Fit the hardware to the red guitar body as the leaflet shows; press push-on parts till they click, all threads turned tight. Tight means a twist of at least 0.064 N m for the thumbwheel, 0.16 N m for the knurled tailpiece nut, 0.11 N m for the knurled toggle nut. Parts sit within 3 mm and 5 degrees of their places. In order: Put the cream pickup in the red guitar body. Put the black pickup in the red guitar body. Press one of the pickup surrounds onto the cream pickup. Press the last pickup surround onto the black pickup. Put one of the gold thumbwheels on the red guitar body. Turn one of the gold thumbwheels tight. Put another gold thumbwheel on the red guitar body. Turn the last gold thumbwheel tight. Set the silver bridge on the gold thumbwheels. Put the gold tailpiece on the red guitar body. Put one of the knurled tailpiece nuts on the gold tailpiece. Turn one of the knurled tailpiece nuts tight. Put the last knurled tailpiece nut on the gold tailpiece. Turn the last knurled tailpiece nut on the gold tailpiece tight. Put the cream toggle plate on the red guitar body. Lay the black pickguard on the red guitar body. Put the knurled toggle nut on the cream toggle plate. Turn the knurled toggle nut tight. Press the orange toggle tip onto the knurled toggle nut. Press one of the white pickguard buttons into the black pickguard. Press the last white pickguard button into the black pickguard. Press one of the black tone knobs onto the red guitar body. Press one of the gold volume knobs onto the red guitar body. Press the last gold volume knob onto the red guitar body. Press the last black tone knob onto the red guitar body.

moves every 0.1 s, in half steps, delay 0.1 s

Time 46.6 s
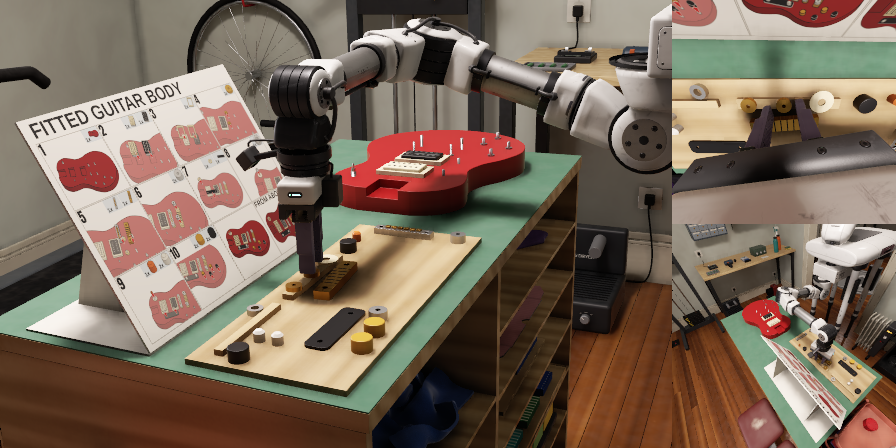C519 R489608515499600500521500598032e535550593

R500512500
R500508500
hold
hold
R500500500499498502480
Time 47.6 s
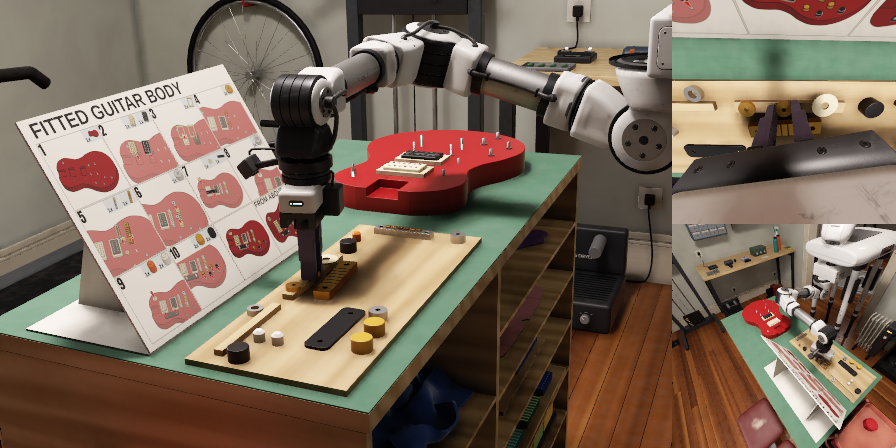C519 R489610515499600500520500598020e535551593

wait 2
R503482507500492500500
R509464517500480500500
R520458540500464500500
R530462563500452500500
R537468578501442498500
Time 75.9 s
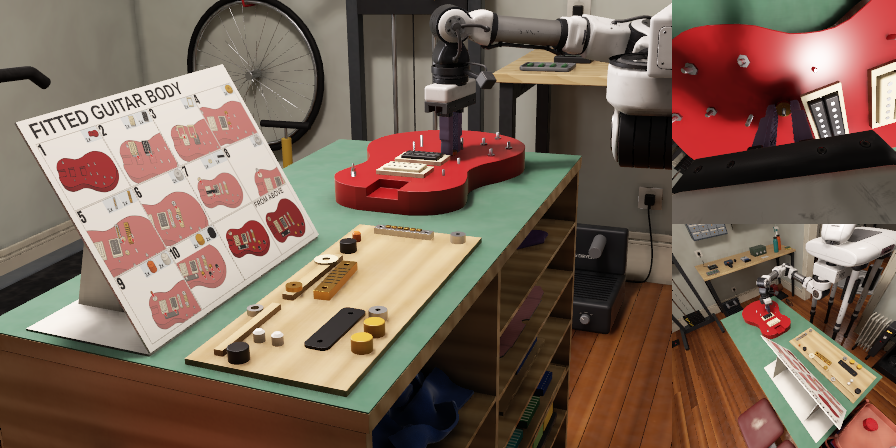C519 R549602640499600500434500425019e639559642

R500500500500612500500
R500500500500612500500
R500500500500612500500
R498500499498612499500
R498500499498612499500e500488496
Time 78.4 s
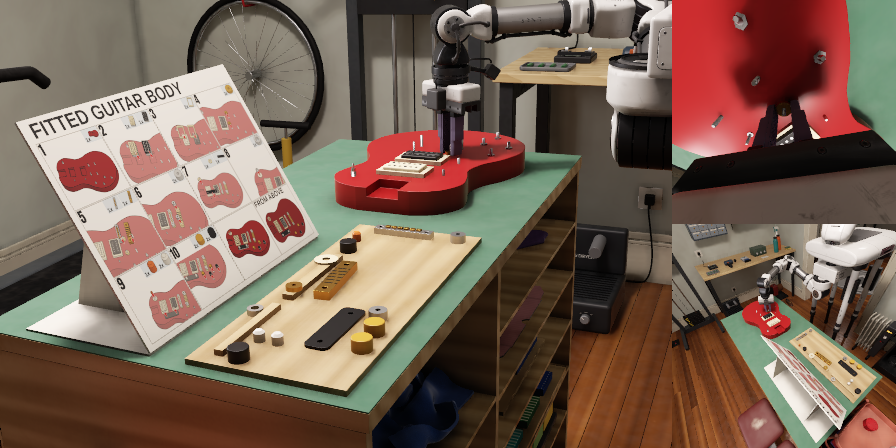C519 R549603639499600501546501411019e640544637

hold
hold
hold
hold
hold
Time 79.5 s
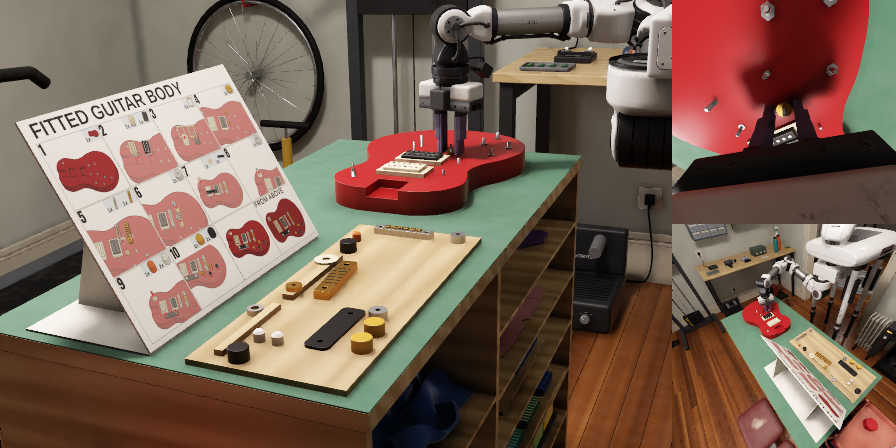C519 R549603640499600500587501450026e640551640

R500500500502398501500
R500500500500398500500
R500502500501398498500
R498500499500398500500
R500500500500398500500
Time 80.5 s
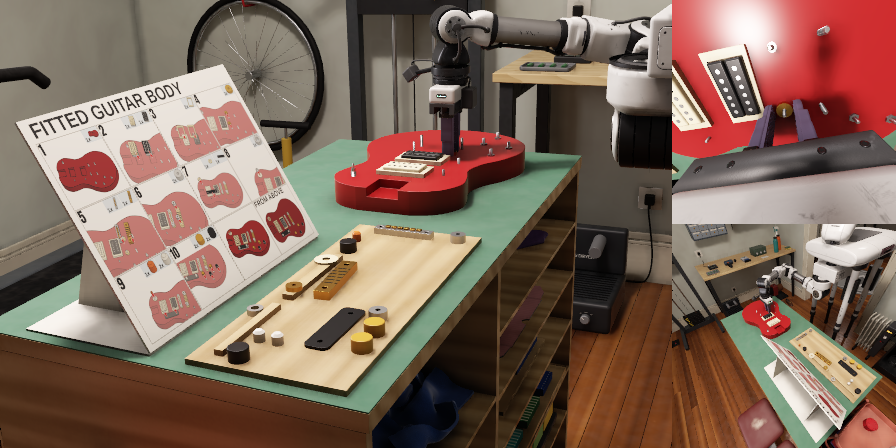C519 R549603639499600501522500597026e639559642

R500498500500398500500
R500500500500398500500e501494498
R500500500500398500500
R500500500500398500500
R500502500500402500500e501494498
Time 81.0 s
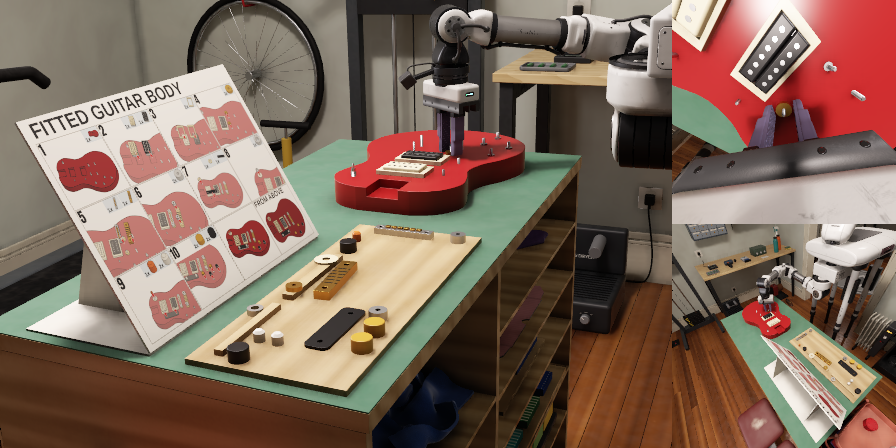C519 R549602639499600500442499582026e639559642

R500500500500418500500e506478494
R501498498500440500500
R500500500500468500500
hold
hold
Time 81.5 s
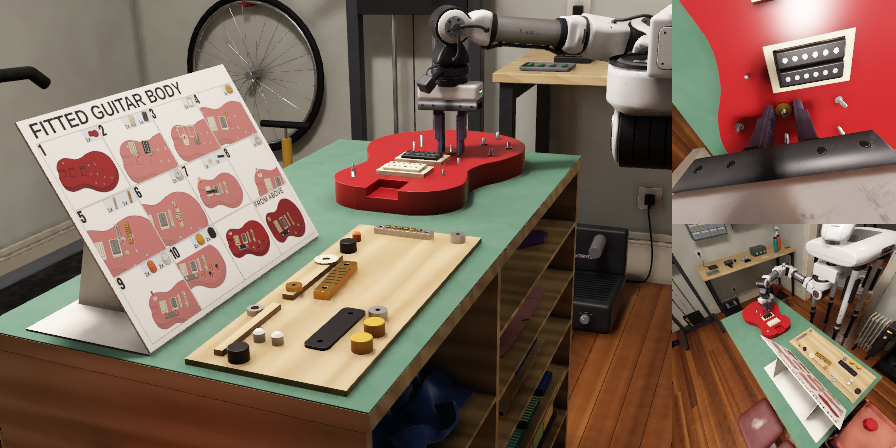C519 R549603639500600501408499539026e639559642

R500500500500500500486
hold
hold
hold
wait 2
R499500502500546500490
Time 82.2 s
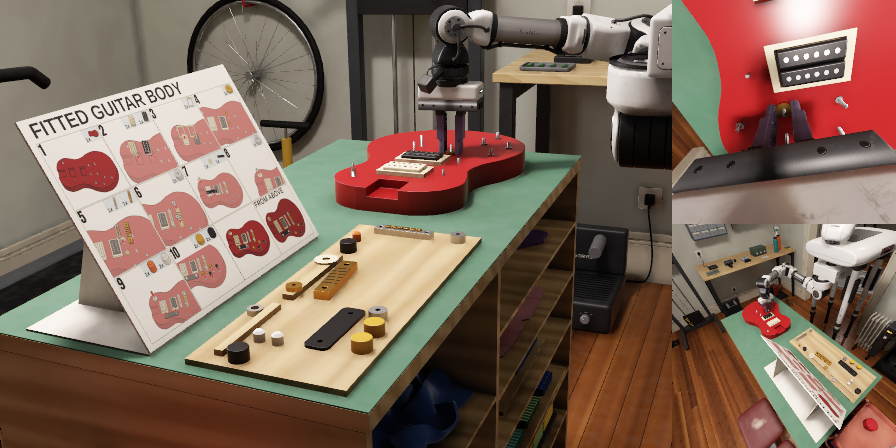C519 R549603639500600501408500539019e639559642

R499500502500590500500
R499500502500610500500
R499500502500612500500
R500500500500612500500
R500500500500612500500
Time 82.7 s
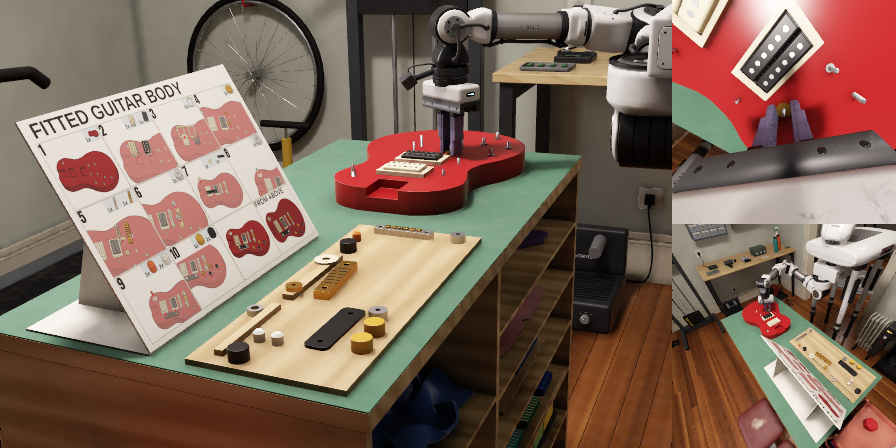C519 R549603639500600500466500594019e640551640

R500500500500612500500e500468488
R500500500500610500500e502492497
R500500500500610500500
R500500500500610500500e499504502
R500500500500610500500e499504502
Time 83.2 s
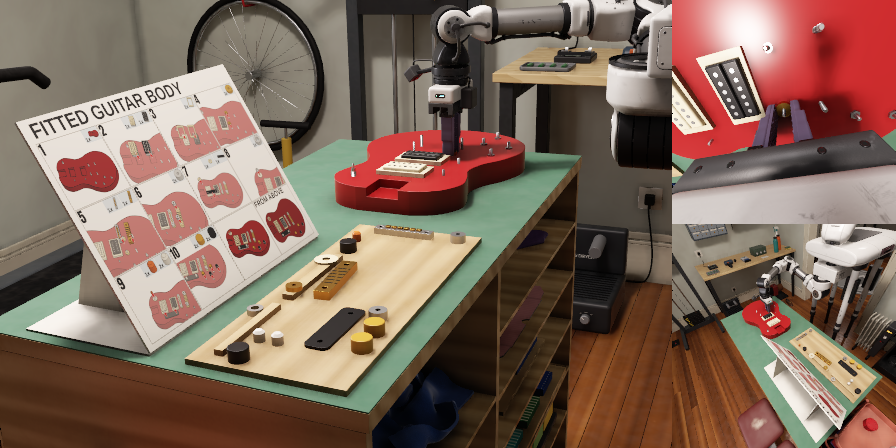C519 R549603639499600501562500579019e640547638

R500500500500610500500e499506502
R500500500500612500500e500500500
R500500500500608500500e499492497
R500500500500592500500e498506503
R500500500498572499500
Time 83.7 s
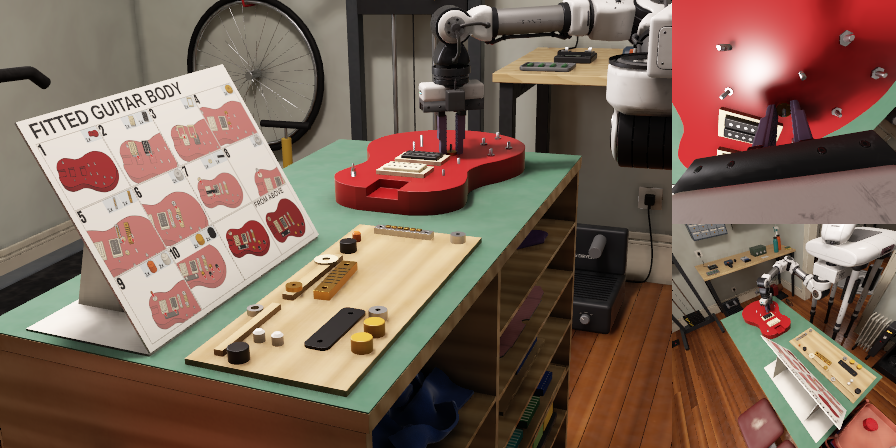C519 R549603639499600501600501492019e640547639

R500500500498552499500
R500500500500540500500e500490496
R500500500500524500500
hold
hold
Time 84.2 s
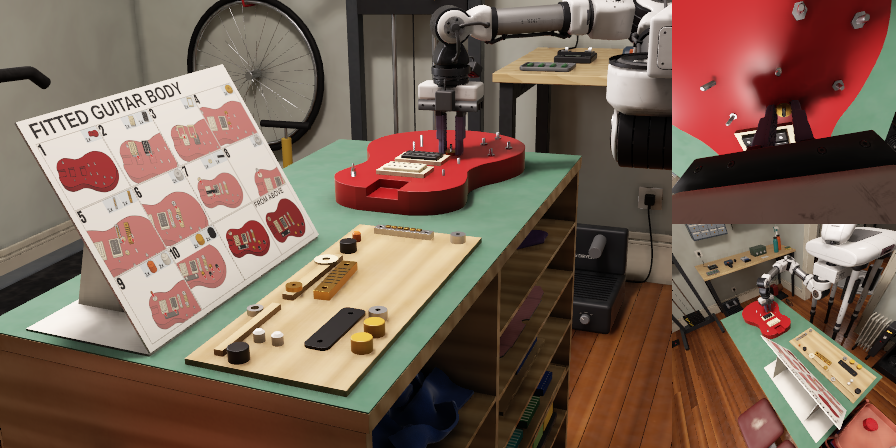C519 R549603639500600500591501458021e640547638

R499500502500502500510
R499500502500502500507
hold
hold
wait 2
R501496498
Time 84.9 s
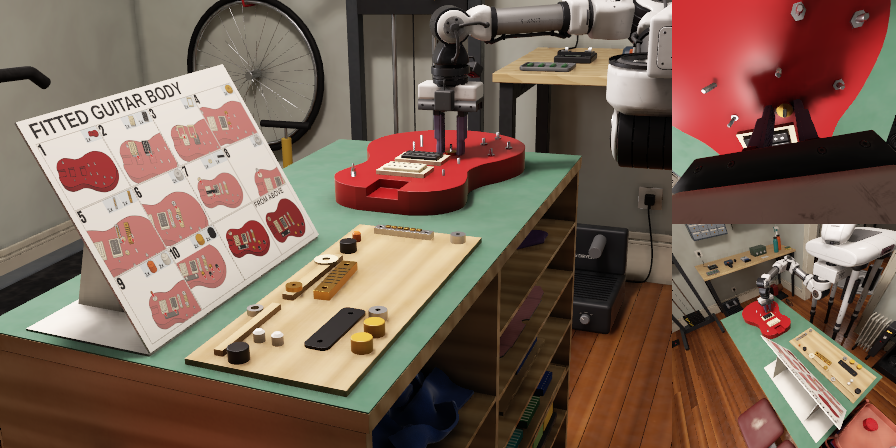C519 R549603640500600500590501457028e640546638

R501478498
R497460493500498500504
R482460464500488500500
R467472431500478500500e459504513
R456484410500472500500e443522524
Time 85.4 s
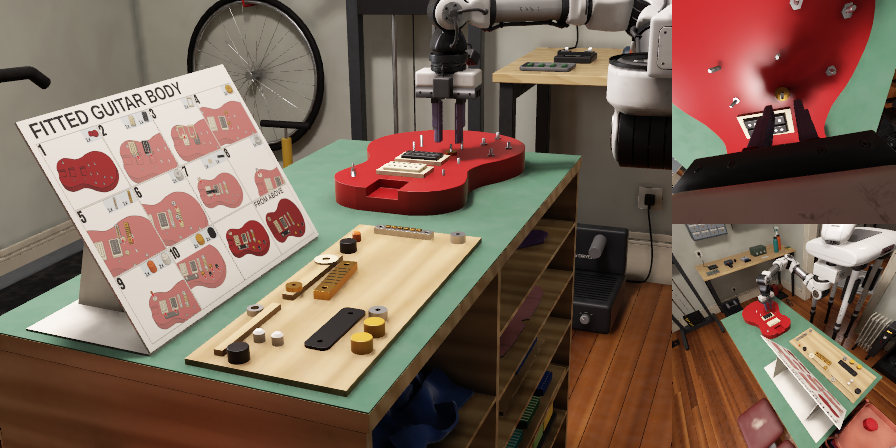C519 R546595632499600500594501465028e636544638

R453492404500472500500e434514521
R452494401500472500500e428496510
R453496399500470500500
R453500399500470500500
R452500401500470500500
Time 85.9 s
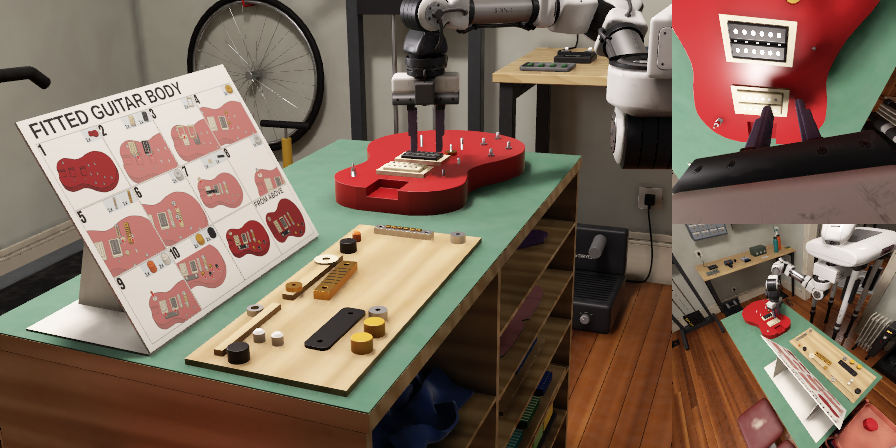C519 R534594608499600501599501488032e621544641

R452502401500470500500e401510501
R452502401497472501500e392530500
R452504401497472501500e394520490
R454504402500470500500e397500473
R452506401500470500500
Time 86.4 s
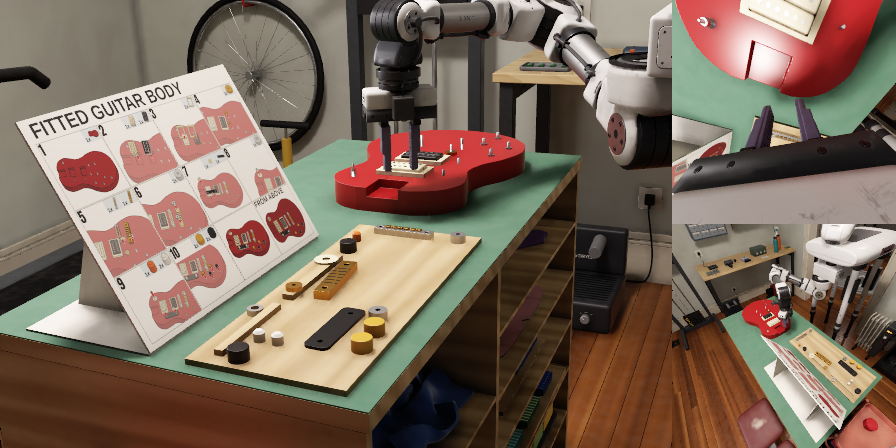C519 R520594580500600501598500518032e589545638

R452506401500472500500
R452506401499472502500
R452508401499470502500
R454508402500470500500
R454508402500470500500e411508435
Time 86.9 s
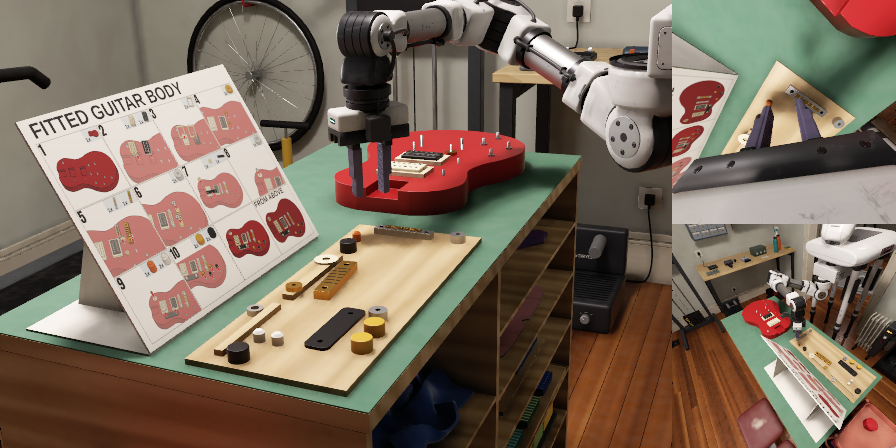C519 R508596553500600501590500543032e563544625

R452510401499470502500e415514432
R452512401499472502500
R452512401499472502500
R454514402500470500500
R453516404500470500500
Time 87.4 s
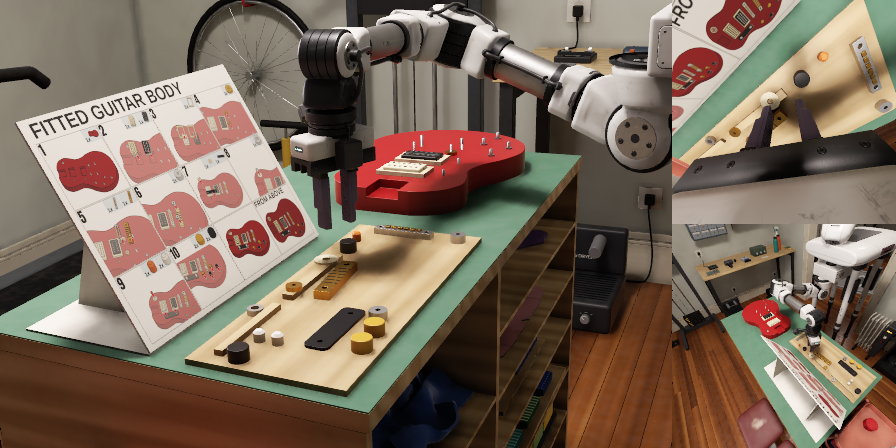C519 R495599527500600500575500566032e542547604

R453518404499472502500
R456520410499474502500
R461522421499476502500
R471524443499480502500
R481524465499486502500
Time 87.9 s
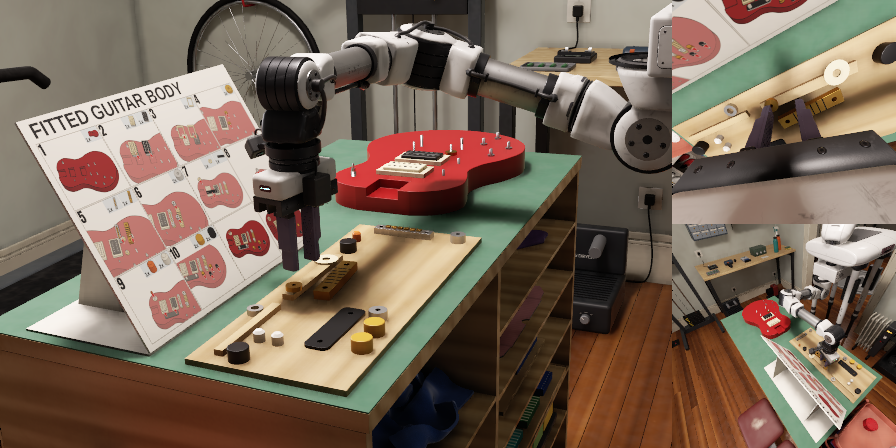C519 R485604506500600500559500581032e532551586

R492514486
R498506496
hold
hold
R500506500
R500514500
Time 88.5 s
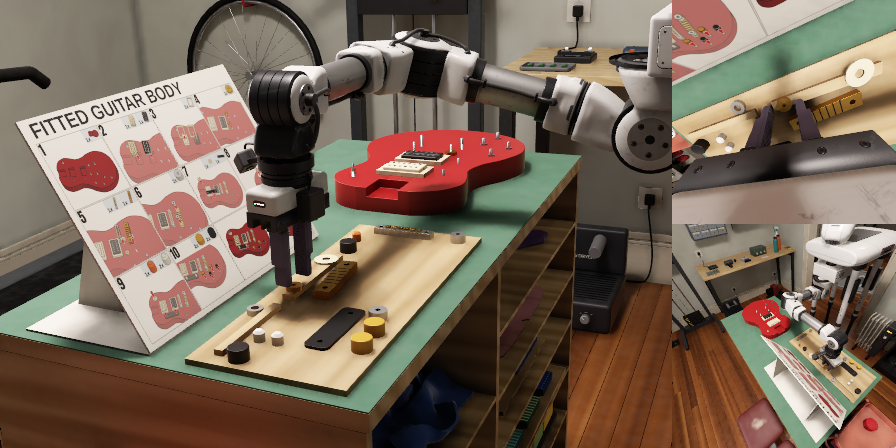C519 R483606503499600500556501583032e530553581

R500516500
R499514502
hold
R500502500
R501500498500500500480
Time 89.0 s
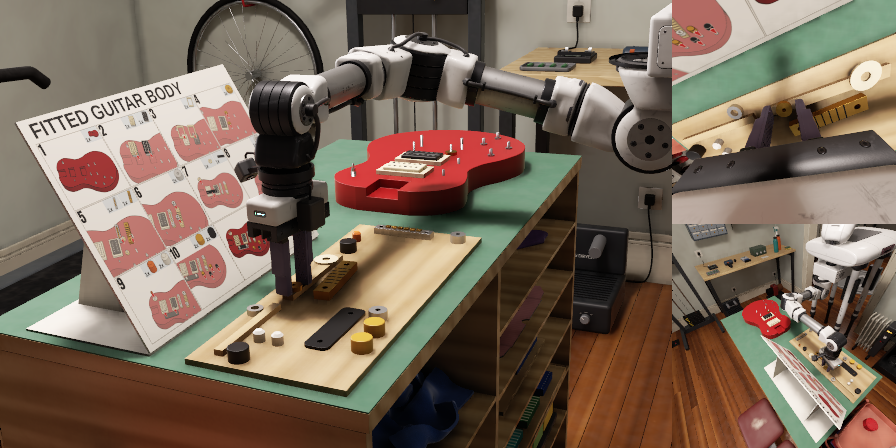C519 R483609503499600500556501583032e529554582

hold
R500500500
hold
hold
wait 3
R504482509500490500500
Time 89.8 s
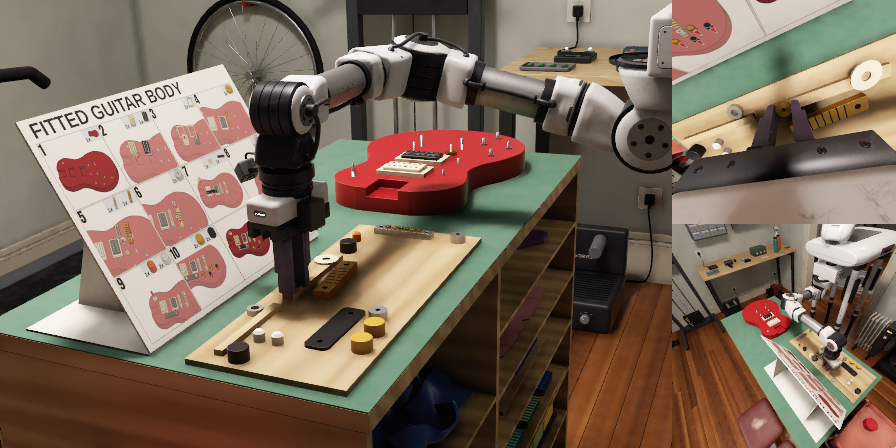C519 R483609503499600500556501583020e529554581

R507466523500476500500
R514460546500460500500
R521464569500450500500e524498564
R528470585501442498500
R531476591499438497500
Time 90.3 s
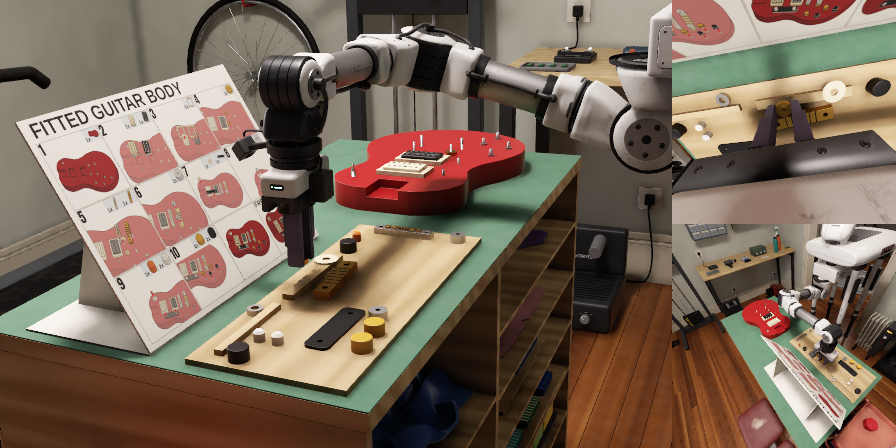C519 R486602512499600500532501595020e533552590

R532478594499436497500
R533482597500438500500
R531486596500438500500
R532488594501436498500
R532488594501436498500e559504568
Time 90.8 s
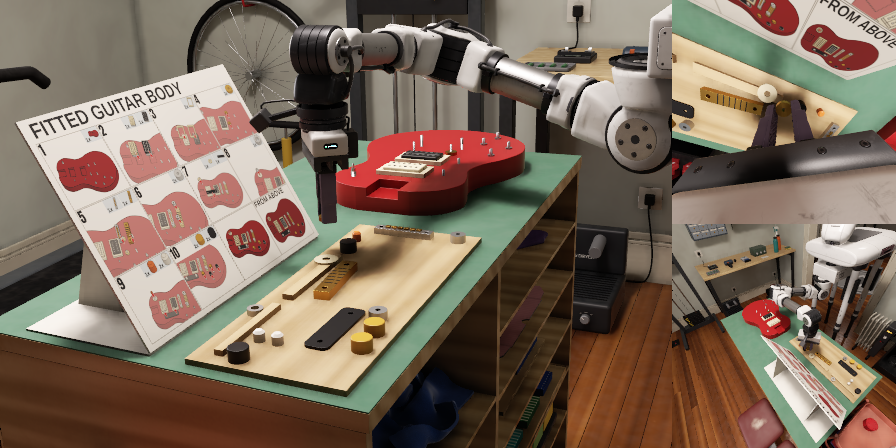C519 R495597537499600499476500597020e545554612

R533490597500438500500e567492564
R533490597500438500500e572496562
R531492596500436500500e576490555
R531494596501436498500e576498553
R533494597501438498500e577494547
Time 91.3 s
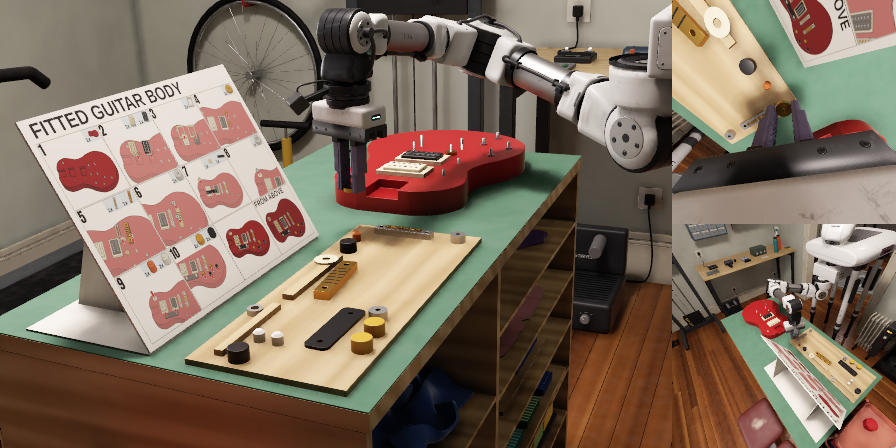C519 R503594563499600500426499568020e563554629

R533496597500438500500e580496541
R531496596500436500500e578504538
R532496594500436500500e579498531
R532496594500436500500e578496526
R533498597502436501500e579490520
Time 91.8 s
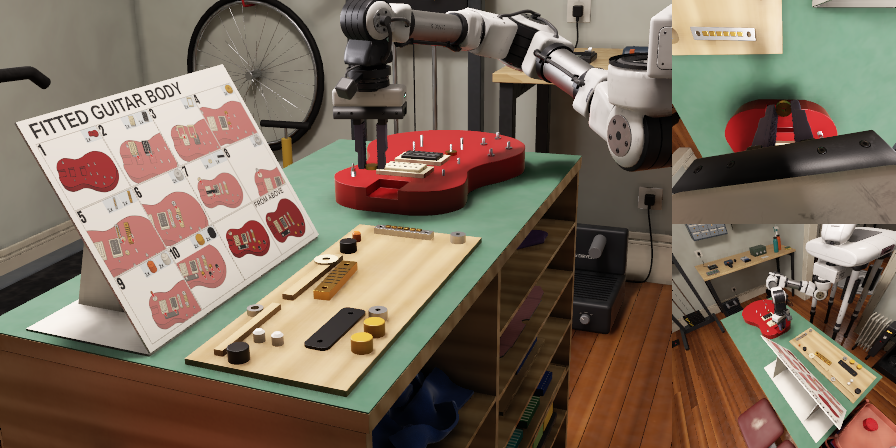C519 R512593588499600500401499516020e585554640

R531500596500436500500e573504518
R531500596501438498500e569500514
R533500597500438500500e567500510
R533500597502436501500e567492505
R533502597502436501500e559496503
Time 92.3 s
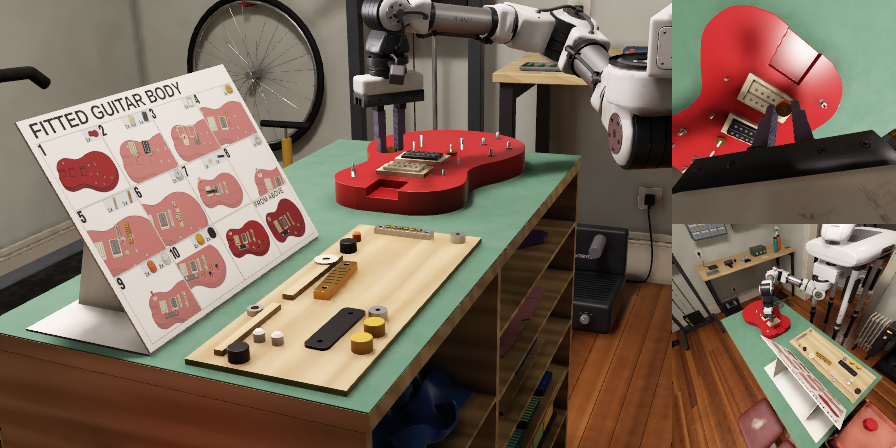C519 R521593614499600500408499460020e604553644

R531504596503436499500e549510504
R532506594501438498500e546508502
R529508588500442500500e543498498
R527508579500446500500e533502499
R519512558502458501500
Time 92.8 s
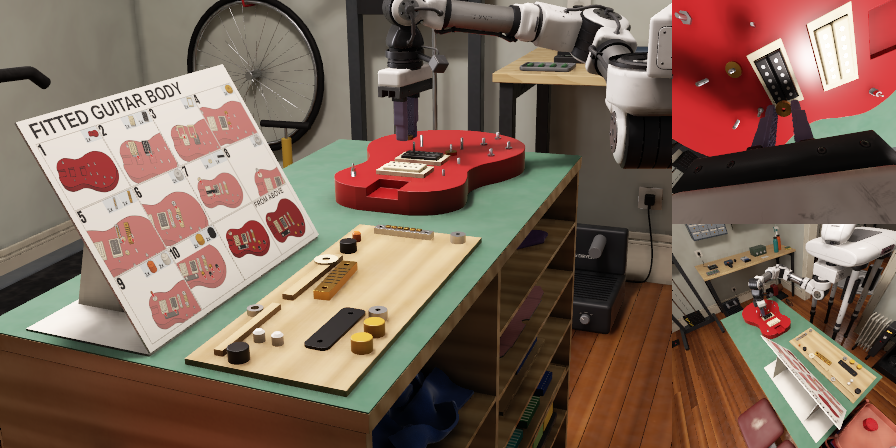C519 R529594639499600500444500417020e618554645

R512514538502472501500
R506510518501486498500
hold
hold
hold
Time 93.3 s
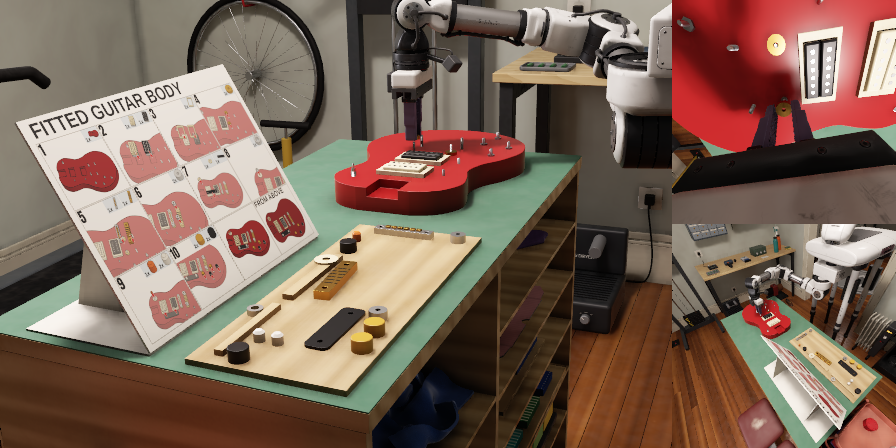C519 R532596648500600500464500407020e621557645

R500502500
R498506499
R498508499
R500506500
R500506500
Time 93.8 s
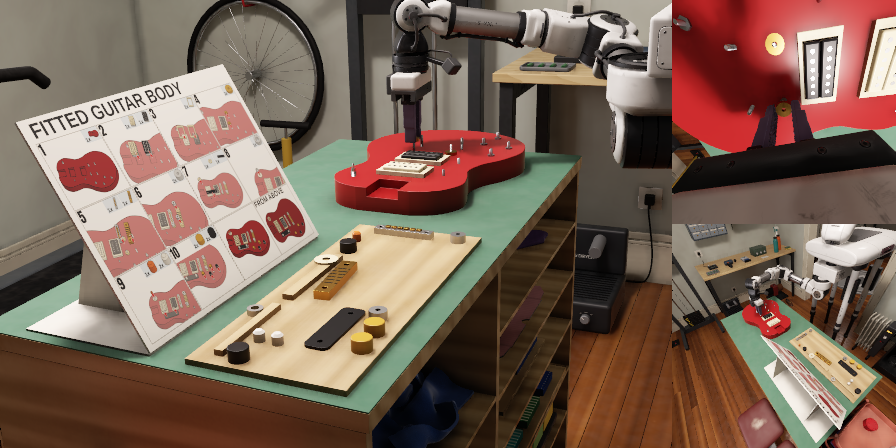C519 R532598648500600501464500407020e621557645

R500506500
hold
hold
hold
R500504500
R500510500
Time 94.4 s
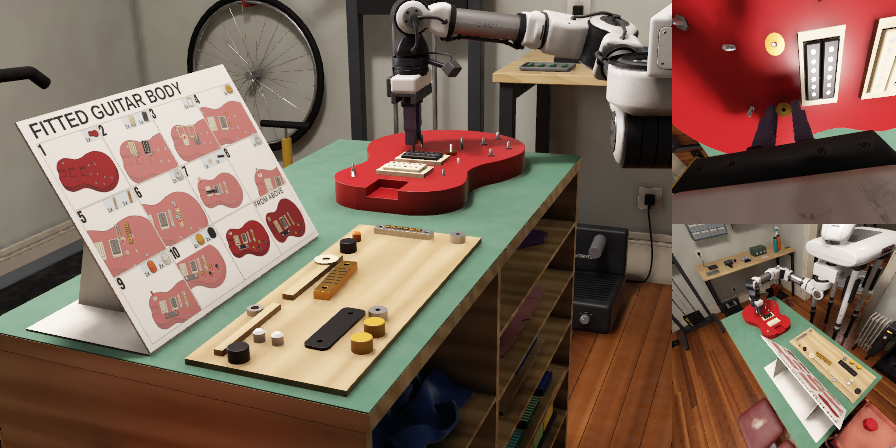C519 R532599648500600501464500407020e621558645

R500514500
R500514500
R501512498
R501510498
R500506500
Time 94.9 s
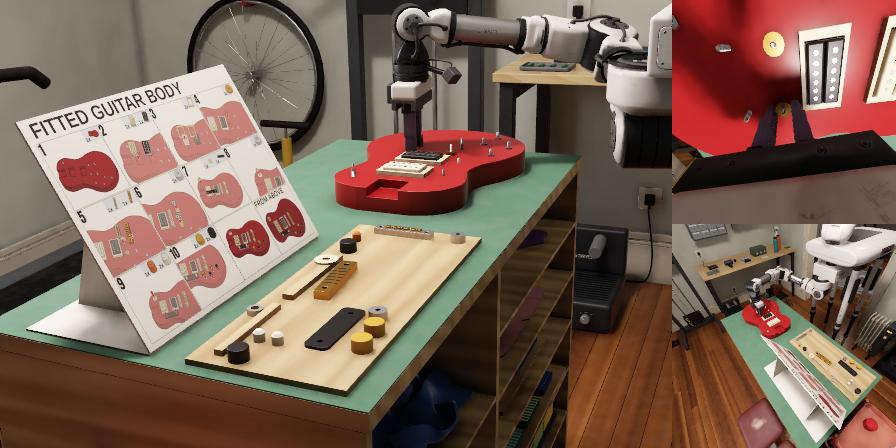C519 R532602648500600501464500407020e622559646

hold
hold
R500504500500542500500
R500504500500586500500
R500504500500604500500
R500502500500606500500
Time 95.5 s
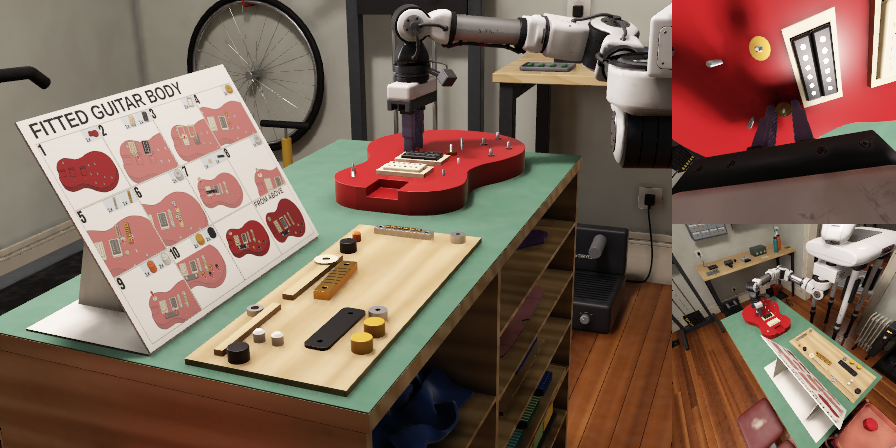C519 R532602648500600501439500421020e622558645

R500502500500606500500
R498502499500606500500
R498502499500606500500
R498502499500606500500
R498502499500606500500
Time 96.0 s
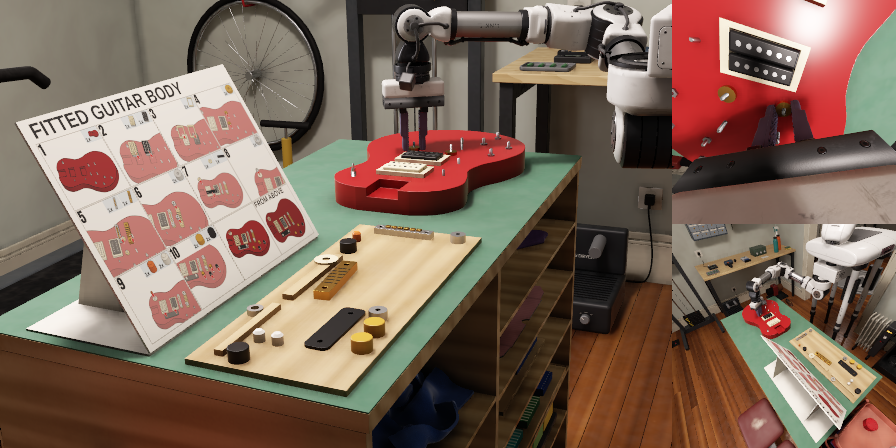C519 R533602648499600500400499506020e623552644

R498502499500606500500
R498502499500604500500e499492497
R498502499500604500500
R496502500500606500500e498496499
R496502500500606500500e498508503
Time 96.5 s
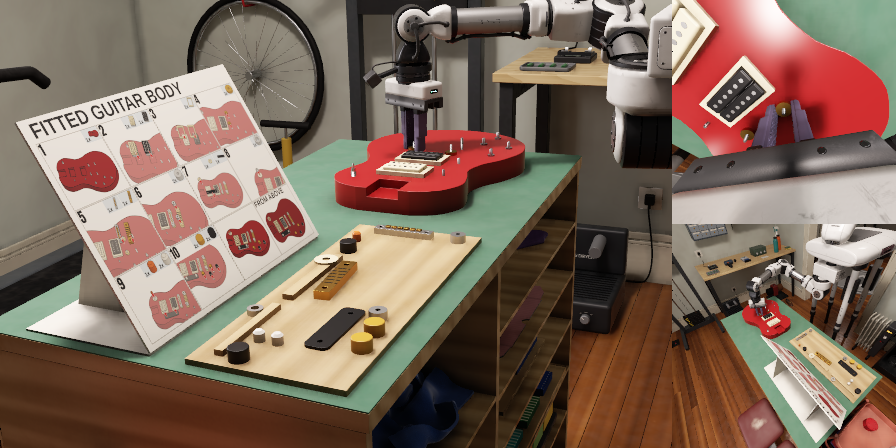C519 R533602648500600501456499590020e623546642

R496502500500606500500
R496502500500606500500e499504502
R497502501502606501500e501510503
R499502502499604502500
R499502502499604502500e501496498
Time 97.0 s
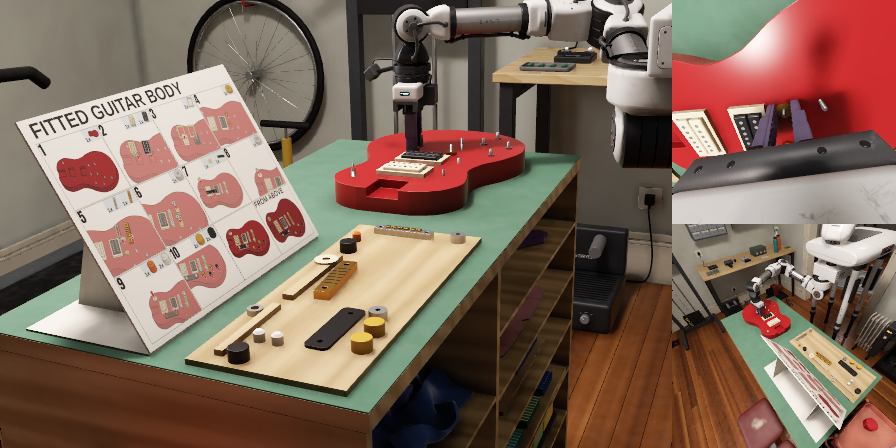C519 R532602647500600501541499591020e623548642

R499502502500606500500e499504502
R497502501500606500500
R498502499500606500500e499504502
R498502499500606500500e499504502
R497502501500606500500
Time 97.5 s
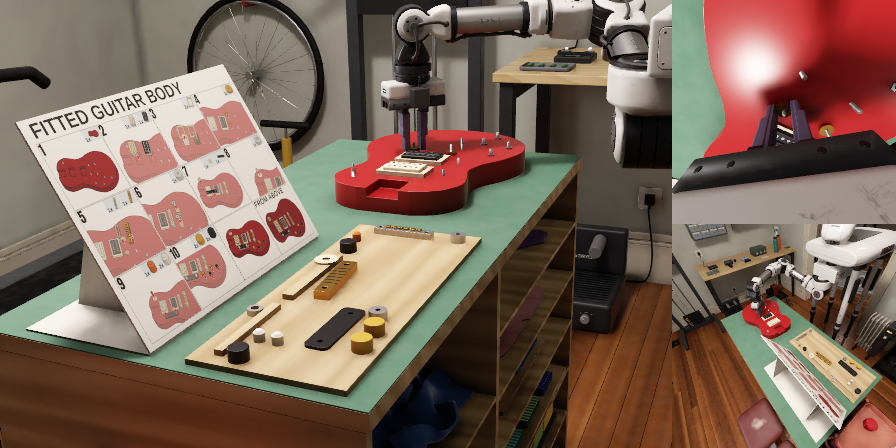C519 R532602648499600501600501509019e623547642

R497502501500604500500e499504502
R497502501500604500500e498508503
R497502501500606500500
R497502501500602500500
R497502501500584500500
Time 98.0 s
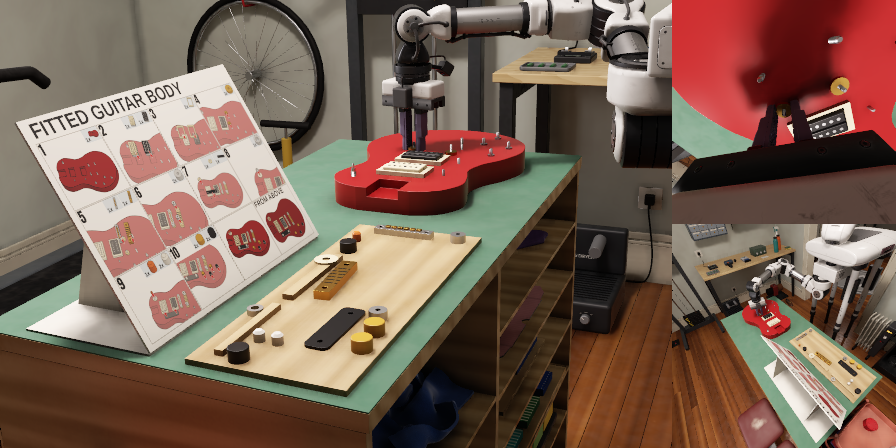C519 R533602648500600501571501430019e623546642

R497502501500562500510
R497502501500534500507
hold
hold
hold
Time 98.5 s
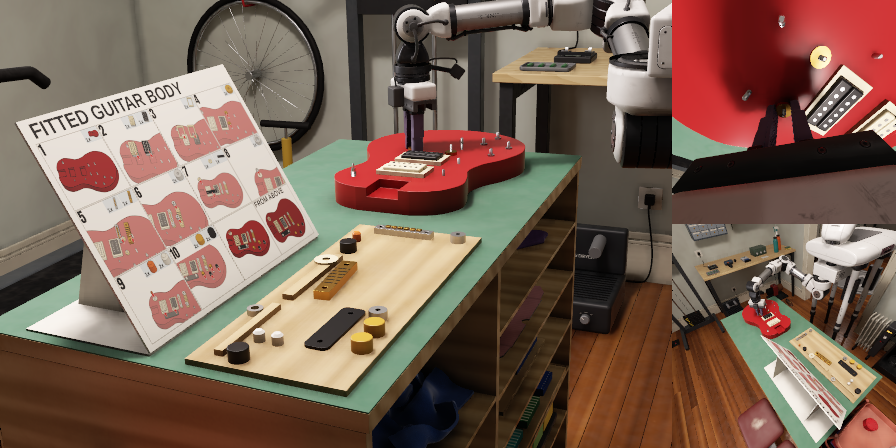C519 R532602647500600501531501405026e622541640

hold
hold
hold
R500500500500456500500e505520508
R500500500500412500500
R500500500500394500500
